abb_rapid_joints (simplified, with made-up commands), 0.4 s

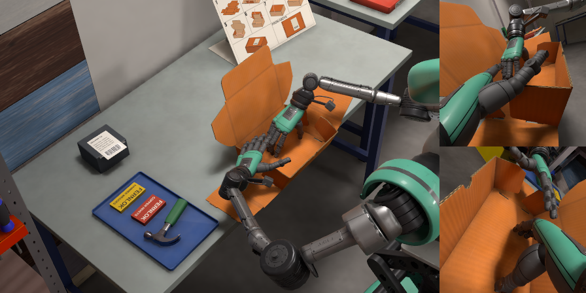R joints 62 15 -45 66 74 -77 -56, 578 -7 795, 1 3 -100, 5 100 3, 96, tips 15 -11 123, 22 106 124, 4 106 125, -13 107 121, -28 104 102. L joints 52 53 -54 86 127 -46 -58, 545 135 813, -1 -54 -84, -53 72 -45, 75, tips 110 -58 59, 27 -143 97, 4 -154 102, -18 -145 97, -39 -124 84. Torso joints 201. Base. Camera -291 1026 2140, 54 -46 -70, -70 -72 -6
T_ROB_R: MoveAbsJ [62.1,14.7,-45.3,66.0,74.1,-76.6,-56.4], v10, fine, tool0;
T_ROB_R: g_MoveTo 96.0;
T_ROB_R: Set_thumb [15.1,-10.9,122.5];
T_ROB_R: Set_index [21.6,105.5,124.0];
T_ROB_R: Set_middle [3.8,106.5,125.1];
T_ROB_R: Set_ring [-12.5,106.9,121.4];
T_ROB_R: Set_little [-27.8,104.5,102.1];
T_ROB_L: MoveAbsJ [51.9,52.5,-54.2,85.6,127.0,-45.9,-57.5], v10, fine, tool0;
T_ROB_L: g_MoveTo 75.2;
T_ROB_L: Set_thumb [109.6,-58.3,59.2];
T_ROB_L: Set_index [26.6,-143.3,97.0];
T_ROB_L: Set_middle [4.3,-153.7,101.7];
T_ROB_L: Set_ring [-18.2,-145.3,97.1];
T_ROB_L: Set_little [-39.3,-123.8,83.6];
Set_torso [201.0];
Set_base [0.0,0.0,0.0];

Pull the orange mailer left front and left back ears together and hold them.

T_ROB_R: MoveAbsJ [62.4,14.1,-46.1,64.0,73.4,-76.9,-56.8], v30, fine, tool0;
T_ROB_R: g_MoveTo 87.5;
T_ROB_R: Set_thumb [15.4,-7.1,123.3];
T_ROB_R: Set_index [21.6,105.6,124.0];
T_ROB_R: Set_middle [4.0,95.8,127.3];
T_ROB_R: Set_ring [-12.6,106.8,121.5];
T_ROB_R: Set_little [-27.8,104.5,102.2];
T_ROB_L: MoveAbsJ [44.9,52.5,-50.5,87.9,127.7,-41.0,-69.4], v80, fine, tool0;
T_ROB_L: g_MoveTo 83.4;
T_ROB_L: Set_thumb [115.5,-50.1,51.7];
T_ROB_L: Set_index [26.7,-144.0,96.2];
T_ROB_L: Set_middle [4.6,-153.9,101.4];
T_ROB_L: Set_ring [-18.3,-145.5,96.8];
T_ROB_L: Set_little [-40.1,-123.0,84.5];
Set_torso [199.7];
Set_base [0.1,0.1,0.0];
